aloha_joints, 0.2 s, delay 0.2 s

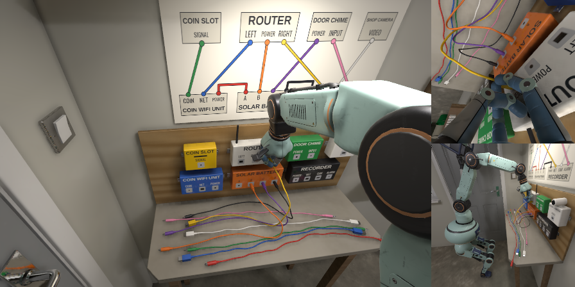R joints 4 15 86 -7 52 -1, 563 -65 995, 28 -13 -95, 96 4 28, 20, tips 0 28 102, 6 -11 140, -7 -10 140. Torso joints 159. Base. Head -8 34. Camera 67 199 1429, 82 -11 -56, -13 -99 0
[0.069, 0.257, 1.498, -0.121, 0.899, -0.022, 0.14, 0.000, 0.028, 0.102, 0.006, -0.011, 0.140, -0.007, -0.010, 0.140, 0.159, 0.000, 0.000, 0.000, -0.132, 0.595]

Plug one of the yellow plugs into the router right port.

[0.072, 0.235, 1.532, -0.121, 0.873, -0.023, 0.11, 0.000, 0.029, 0.102, -0.010, -0.003, 0.135, 0.010, -0.002, 0.135, 0.159, 0.000, 0.000, 0.000, -0.131, 0.597]
